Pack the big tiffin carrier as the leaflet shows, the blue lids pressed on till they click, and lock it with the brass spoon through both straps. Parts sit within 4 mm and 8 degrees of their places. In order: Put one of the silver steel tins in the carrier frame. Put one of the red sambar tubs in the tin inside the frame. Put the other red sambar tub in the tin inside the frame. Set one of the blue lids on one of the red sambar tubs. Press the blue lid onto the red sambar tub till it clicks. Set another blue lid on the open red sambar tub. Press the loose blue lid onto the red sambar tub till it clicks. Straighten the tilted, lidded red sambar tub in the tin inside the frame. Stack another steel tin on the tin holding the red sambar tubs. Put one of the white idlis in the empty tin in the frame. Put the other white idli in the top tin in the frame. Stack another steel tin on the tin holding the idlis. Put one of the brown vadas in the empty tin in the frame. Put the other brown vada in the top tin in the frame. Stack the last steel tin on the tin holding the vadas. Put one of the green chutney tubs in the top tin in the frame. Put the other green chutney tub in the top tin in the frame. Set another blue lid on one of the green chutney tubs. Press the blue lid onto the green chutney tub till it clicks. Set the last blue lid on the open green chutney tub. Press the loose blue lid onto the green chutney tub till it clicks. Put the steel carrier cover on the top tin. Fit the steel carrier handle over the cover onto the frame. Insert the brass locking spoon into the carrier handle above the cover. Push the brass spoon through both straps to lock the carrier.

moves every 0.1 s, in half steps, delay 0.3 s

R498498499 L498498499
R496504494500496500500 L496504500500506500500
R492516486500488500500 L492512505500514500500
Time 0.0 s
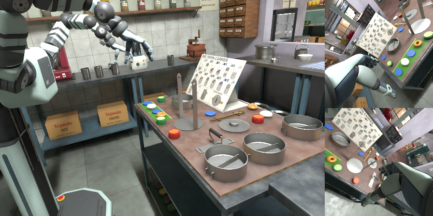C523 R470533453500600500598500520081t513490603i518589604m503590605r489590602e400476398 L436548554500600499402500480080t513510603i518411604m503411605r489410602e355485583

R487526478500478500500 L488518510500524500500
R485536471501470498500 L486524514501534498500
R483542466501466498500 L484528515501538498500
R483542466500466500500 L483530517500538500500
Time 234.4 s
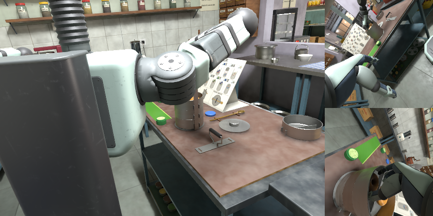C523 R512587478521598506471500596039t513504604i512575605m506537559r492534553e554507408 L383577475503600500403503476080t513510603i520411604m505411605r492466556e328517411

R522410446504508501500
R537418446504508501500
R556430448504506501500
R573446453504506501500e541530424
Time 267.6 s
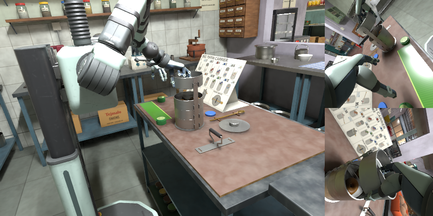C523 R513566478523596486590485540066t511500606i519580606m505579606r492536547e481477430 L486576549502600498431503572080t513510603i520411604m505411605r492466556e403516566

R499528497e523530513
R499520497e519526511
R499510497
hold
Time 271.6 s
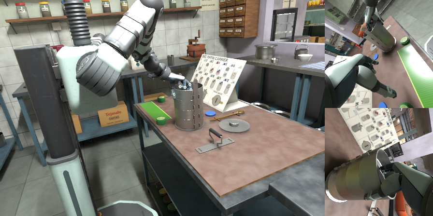C523 R513580478523596485590484540067t512500606i520580606m505579606r492536547e487487437 L485576549502600498431503572058t513510603i513415605m505464564r492466556e404516566

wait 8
Rt502525500i499485501m499483498
Rt500502500i500499500m500498500
Rt500499500i500501500m500501500
R497502497
Rt500500501i500500501m500501500
Ri500500501
Rt500498500i500502500m500503500
Rt501497499i500502499m500508500r500499504
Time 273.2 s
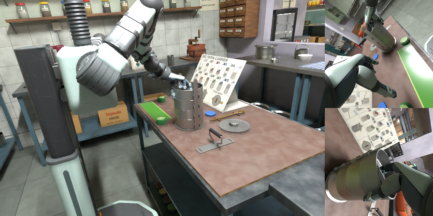C523 R513580478523596485590484540072t512497605i520583606m505581606r492536547e487487437 L485576549502600498431503572059t513510603i513414605m505463563r492466556e404516566

Rt501495498i500503499m500509499
Rt501494498m500505499r500499504
Rt501495498i501503498r500499504
Rt500498500i500502499r500499504
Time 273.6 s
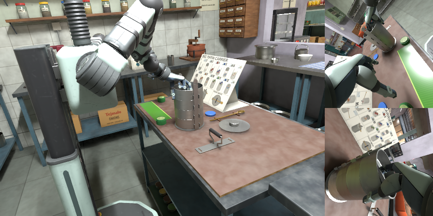C523 R512580478524596486590484540079t512494604i520587605m505585606r492536548e487487438 L485576549502600498431503572059t513510603i513414605m505463563r492466556e404516566

Ri500501500
Rt500501501r500500502
hold
hold
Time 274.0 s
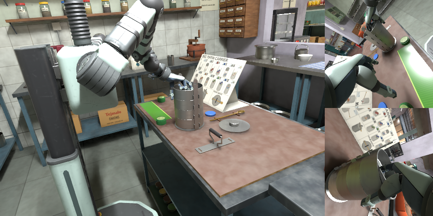C523 R513581478523596485590484540081t513489603i520589604m505590605r492534553e487487438 L486576549502600498431503572059t513510603i513414605m505463563r492466556e403517566

R501488498i500499500 L499504504t500492502i500504501
R499466497t500501500i500499500 L499516519503502499500t500490502i500505501
R500450496 L499532538503506497500i500505500
R501446492500496500500 L499544553504508495500i500501499
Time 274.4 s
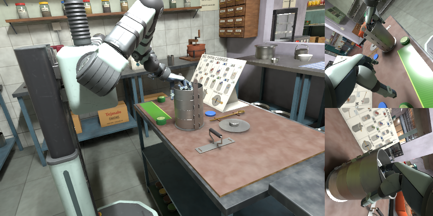C523 R512581478523596485590484540081t513489603i520590604m505590605r492534555e487487438 L485576549502600498431503572059t513510603i513413605m505463563r492466556e403517566

R504440482501492503500 L499552564506508496500i500498499
R513430466503486503500 L501558566506510496500i500497498
R522428446502478505500 L501562560506508496500i500497498
R530432426502472507500 L500564551506506496500i500497498
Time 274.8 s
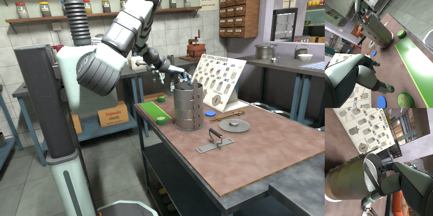C523 R513570478523596486589484542081t513489603i520589604m505590605r492534555e486481432 L486585559504600500434503575045t513501605i513423607m505463563r492466556e405517566

R535444413504466508500e542502321 L500562540504506495500t500498500
R536466409504464508500e540534319 L500552523503504497500t500482500i500512501m500500498r500500498
R536490409502464507500e532562328 L499538508t500500499i500494498m500500499r499500500
R535510413502462507500 Li500493498
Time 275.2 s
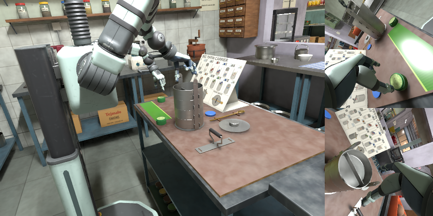C523 R518555465521597492581487557081t513490603i520589604m505590605r492534555e490473405 L486599573507600503439502579044t513500605i513423607m505463563r492466556e413520566

R532526416501462509500 L498502499t500509499m500500501r500500501
R532534416501464509500 Li500494498
R531540418499464508500 Li500496498
R530542420499462508500 Li500496498
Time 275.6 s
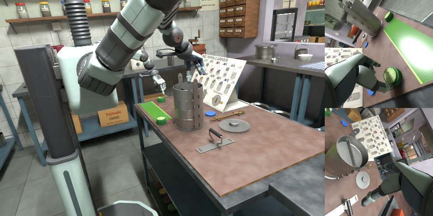C523 R526555447516599499563491577081t513490603i520589604m505590605r492534555e497485367 L486606575508600504440501580041t513497604i513424607m505463562r491466555e417523566

R530540420499462508500 Lt500489501i500503501m500500499
R528540419497462507500 Lt501470498i501522500m500500497r500500498
R528540419495462507500 Lt500502500i500494498m500501500r500499500
R530540421495464507500 Li499491497m500500501r500500501
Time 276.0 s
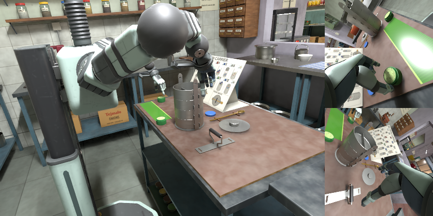C523 R532562431510599502542494590081t513490603i520589604m505590605r492534555e494505344 L486606575508600504440501580044t513500604i513423607m505463562r492466555e417523566

R527536429496466505500 Lt499514500i499490498r500500501
R521530444496472505500 Lt500508499i500497498
R512518464497482503500 Li500499500
R504508482
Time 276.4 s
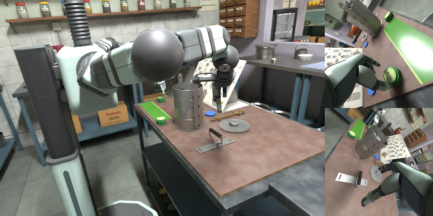C523 R539573412502600502513498599081t513490603i520589604m505590605r492534555e491515337 L486606575508600504440501580039t513495605i513423606m505464562r492466555e417523566

Lt500501500
hold
hold
hold
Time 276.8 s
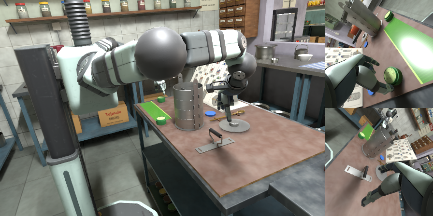C523 R542576405500600500501500600081t513490603i520589604m505590605r492534555e492514338 L486606575508600504440501580045t513500604i513421606m505463562r492466556e416523566

L499498497
L500498496
hold
hold
hold
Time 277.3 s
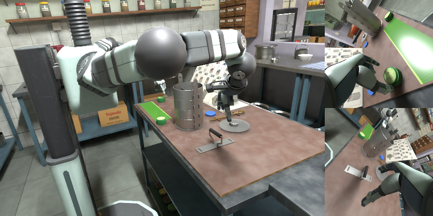C523 R542576405500600500502500600081t513490603i520589604m505590605r492534555e492514338 L486606575508600504440501580045t513500604i513421606m505463562r492466556e416523566

L497512501
L497526501
L498530499
L498530499501500498500
L498528499
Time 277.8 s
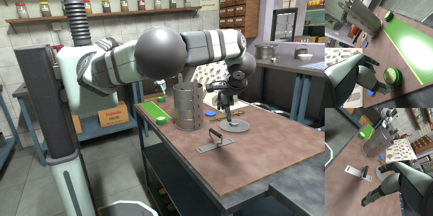C523 R542576405500600500502500600081t513490603i520589604m505590605r492534555e492514338 L486606575508600504440501580045t513500604i513421606m505463562r492466556e417524566

L498524499
L498514499
hold
hold
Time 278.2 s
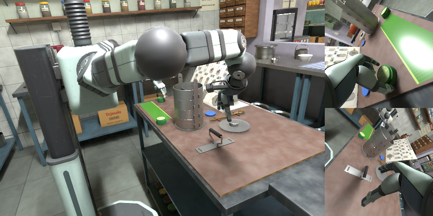C523 R542576405500600500502500600081t513490603i520589604m505590605r492534555e492514338 L486614575508600504440501580045t513500604i513421606m505463562r492466556e419527566

Lt500498500
Lt500495500i500503500
hold
Lt500495500i500503500
Lt500496500i500503500
Lt500496500i500503500
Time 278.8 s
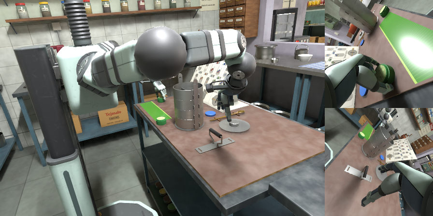C523 R542576405500600500502500600081t513490603i520589604m505590605r492534555e492514338 L486616575508600505440501580043t513498604i513422606m505463562r492466556e419528566

Lt500496500i500503500
Li500503500
Lt500497500i500503500
Lt500501500i500503500
Lt500495500i500504500
Lt501488499i501511499m500500497r500500498
Lt501481498i501516499
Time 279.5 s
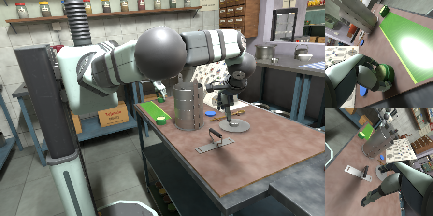C523 R542576405500600500502500600081t513490603i520589604m505590605r492534555e492514338 L486616575508600505440501580033t513492604i513428606m505463562r492466556e419528566

Lt501483498r500500497
Lt501481497i501518498m500500497
Lr500500498
Lm500500497r500500498
Lm500500497r500500498
hold
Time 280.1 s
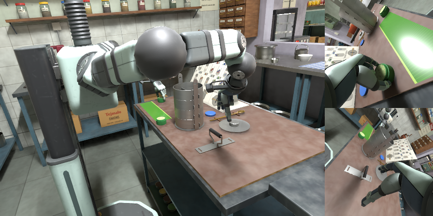C523 R542576405500600500502500600081t513490603i520589604m505590605r492534555e492514338 L486616575508600505440501580030t513489605i513429606m505463559r492466553e419528566

L498494499m500500498r500500498
L499474497
L503450493m500499498r500499498
L515432471500502500500
L528424449500504500500
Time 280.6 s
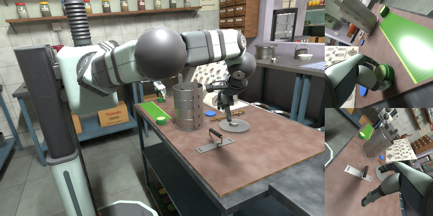C523 R542576405500600500502500600081t513490603i520589604m505590605r492534555e492514338 L486616575508600505440501580030t513489605i513429606m505463555r492466550e419528566

L541428432500504500500e508474495
L547438421500504500500t500482497r500499499e517478494
L546444417499506502500e526478493
L544442416500506500500
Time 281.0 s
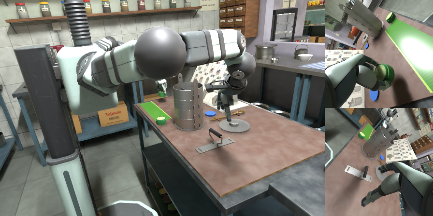C523 R542576405501600500502500600081t513490603i520589604m505590605r492534555e492514338 L490602569509600504441502581031t513489605i513429606m505462553r492465548e417521566

L544442418498504499500
L542440417498504499500
L544438418500506500500
L545438419
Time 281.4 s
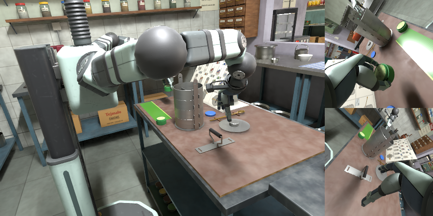C523 R542576405500600500502500600081t513490603i520589604m505590605r492534555e492514338 L500589552508600504444501583031t512489604i513429606m505462553r492464547e421516564

L549440422498504499500
L550444425498504499500
L552446423501504498500
L554446420501504498500e563478457
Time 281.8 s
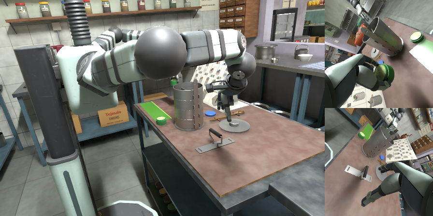C523 R542576405500600500502500600081t513490603i520589604m505590605r492534555e492514338 L511576534508600504447501585031t512489604i513429606m505462553r492464547e429509560

L551450416500506500500
L540456410500506500500
L521464403499504497500
L503476401499504497500
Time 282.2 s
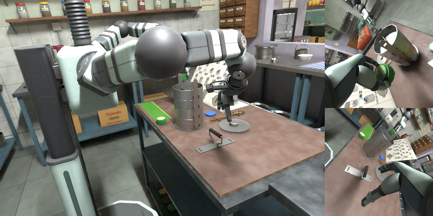C523 R542576405500600500502500600081t513490603i520589604m505590605r492534555e492514338 L523564516509600503450502586031t512489604i513429606m505462553r492464547e441502553

L486496412
L482516429500504500500
L490532458e522520491
L504536484
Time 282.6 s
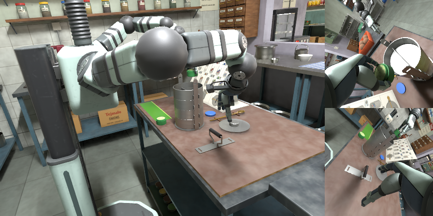C523 R542576405500600500502500600081t513490603i520589604m505590605r492534555e492514338 L529557495509600503453502588031t512489604i513429606m505462553r492464547e451498543

L505524498
hold
L496500500
hold
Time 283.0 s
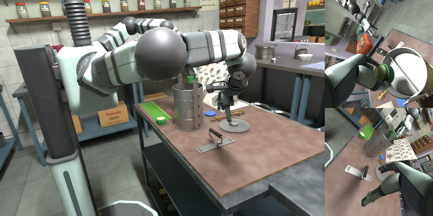C523 R542576405500600500502500600081t513490603i520589604m505590605r492534555e492514338 L527563485508600503455501589031t512489604i513429606m505462553r492464547e455500541

hold
R497498501
L496498505
L496498505
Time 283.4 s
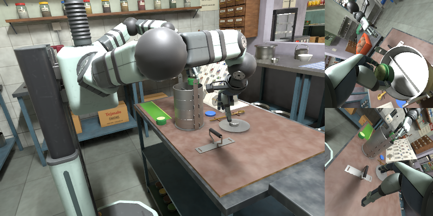C523 R542576405500600500502500600081t513490603i520589604m505590605r492534555e492514338 L528564484509600503455502589031t512489604i513429606m505462553r492464547e456501541

hold
hold
L499516502497500501500
L500532500497502501500
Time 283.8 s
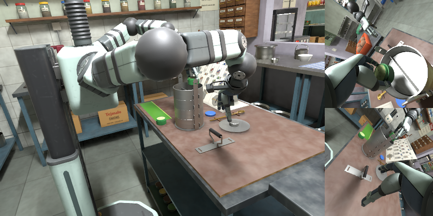C523 R542576405500600500502500600081t513490603i520589604m505590605r492534555e492514338 L528564485509600502455502589031t512489604i513429606m505462553r492464547e455501541

L500540500497502501500
L500536500
L497534501
L496530500
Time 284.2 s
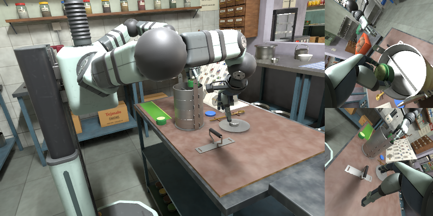C523 R542576405500600500502500600081t513490603i520589604m505590605r492534555e492514338 L528567485508600502455502589031t512489604i513429606m505462553r492464547e456503541

L496518500
L497504501
hold
hold
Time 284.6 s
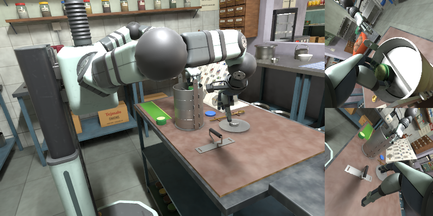C523 R542576405500600500502500600081t513490603i520589604m505590605r492534555e492514338 L528576485507600501455503589031t512489604i513429606m505462553r492464547e458507542

Lt501491499i501509499
Lt501500500i500501500
Lt500501500i500499500
hold
Lt500501500i500499500
hold
L497488501t500501500i500499500
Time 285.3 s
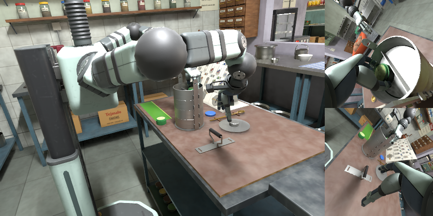C523 R542576405500600500502500600081t513490603i520589604m505590605r492534555e492514338 L528576485508600501455503589033t513491604i513427605m505462553r492464547e458507542

L497470501
L490456498
L475450493t500503500m500501503r500501503
L453452482499502502500t500506500i500496500m500500505r500502505e477478511
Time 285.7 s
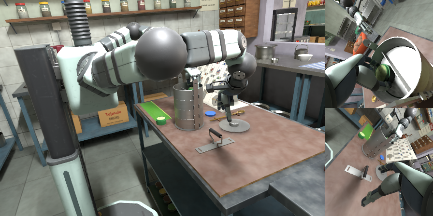C523 R542576405500600500502500600081t513490603i520589604m505590605r492534555e492514338 L528575485507600501455503589035t512492605i513426605m505462553r492464547e458507542

L429458473t500508500i500494500m500500505r500502505e470484518
L410470473499502502500i500496500m500500505r500501505
L400486477499502502500m500501504
L397506489499504504500m500501504
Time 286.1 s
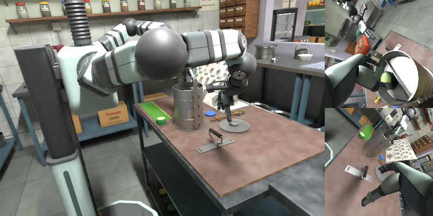C523 R542576405500600500502500600081t513490603i520589604m505590605r492534555e492514338 L521564482507600500456503590039t512495605i513424606m505463556r492466551e454502543

L402532506499504504500r500500501
L416556520499504504500r500500501
L432574528499504504500
L451586535499504504500e479556533
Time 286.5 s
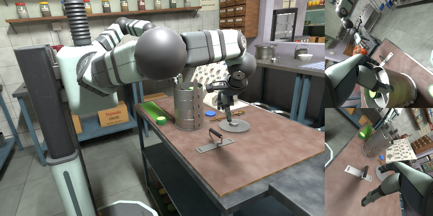C523 R542576405500600500502500600081t513490603i520589604m505590605r492534555e492514338 L503563477506600500457502590045t512500605i512421606m505463561r492466554e444499549

L467594537499504504500e488562527
L480598537500504504500e497560520
L489598534500504504500
L494590528
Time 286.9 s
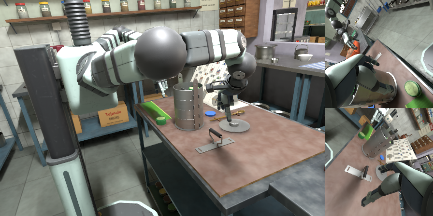C523 R542576405500600500502500600081t513490603i520589604m505590605r492534555e492514338 L487581484503600499460502592045t512500605i512421606m505464562r492466555e436508558

L498574516500502500500
L499548508
L499520504
hold
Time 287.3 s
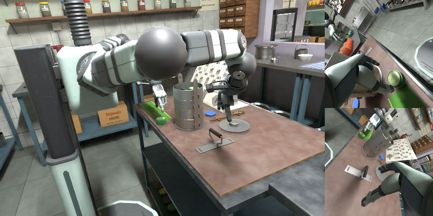C523 R542576405500600500502500600081t513490603i520589604m505590605r492534555e492514338 L485599490501600499462501592045t512500605i512421606m505464562r492466555e436520561

hold
hold
hold
L498498499
L499498497
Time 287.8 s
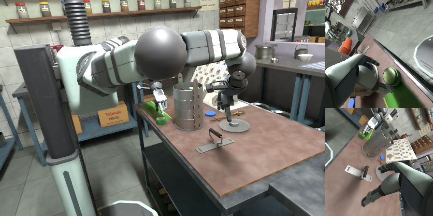C523 R542576405500600500502500600081t513490603i520589604m505590605r492534555e492514338 L485606491501600499463501593045t512500605i512421606m505464562r492466555e438523561

hold
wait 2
L497514501
L497528501
L498532499499500502500
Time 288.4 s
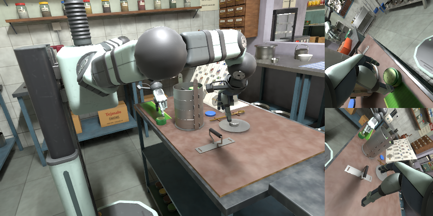C523 R542576405500600500502500600081t513490603i520589604m505590605r492534555e492514338 L485606491501600499463501593045t512500605i512421606m505464562r492466555e438523561

L498530499
L496530500
L497524501
L498514499
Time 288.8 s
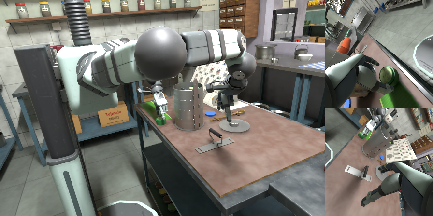C523 R542576405500600500502500600081t513490603i520589604m505590605r492534555e492514338 L485611491500600499463501593045t512500605i512421606m505464562r492466555e439526560

hold
hold
Lt500499500
Lt500495500i500504500
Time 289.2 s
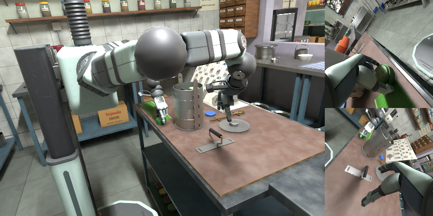C523 R542576405500600500502500600081t513490603i520589604m505590605r492534555e492514338 L485616491500600499463501593045t512500605i512421606m505464562r492466555e441529560

hold
Lt500496500i500504500
Lt500496500i500504500
Lt500496500i500504500
Li500504500
Lt500497500i500504500
Lt500497500i500504500
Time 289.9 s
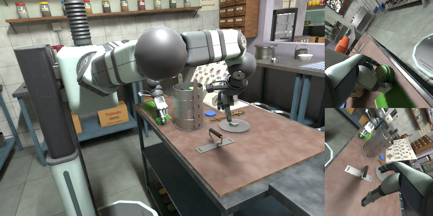C523 R542576405500600500502500600081t513490603i520589604m505590605r492534555e492514338 L485616491500600499463501593037t512495605i513427606m505464562r492466555e441529560

Lt500498500i500502500
Lt501491500i501509500m500500498r500500498
Lt501485498i501515498m500500497
Lt501483498i501517498r500500497
Lt501482497i501518497m500500497
Lm500500497r500500498
Lr500500498
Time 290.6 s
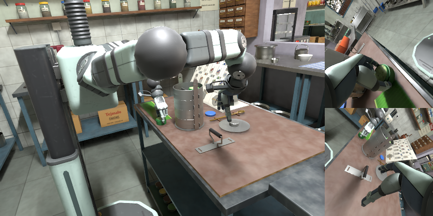C523 R542576405500600500502500600081t513490603i520589604m505590605r492534555e492514338 L485616491500600499463501593031t513491605i513431606m505464560r492466554e441529560

Lt501482498m500500497r500500498
hold
Lm500500498r500500498
L497494501m500500498r500500498
L497474501
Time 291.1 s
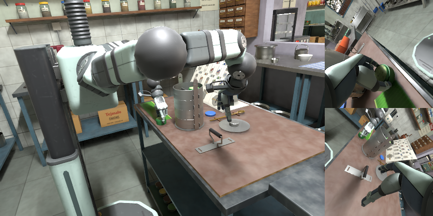C523 R542576405500600500502500600081t513490603i520589604m505590605r492534555e492514338 L485616491500600499463501593031t513491604i512431605m505463556r492466551e441529560

L498450499e485478507
L498422495m500499499r500499499
L497402490
L497394484
